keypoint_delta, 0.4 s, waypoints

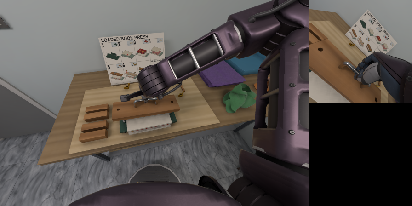R -40 341 279, 0 100 0, -25 0 97, 7, tips 13 29 104, 19 49 105, 5 48 106, -9 35 47, -18 35 43. Base. Camera 529, 0 80 61, 100 0 0

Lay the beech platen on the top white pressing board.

R500502500498500506502500493t500520492i499490496m499489495r500500500l500500500 B500500500
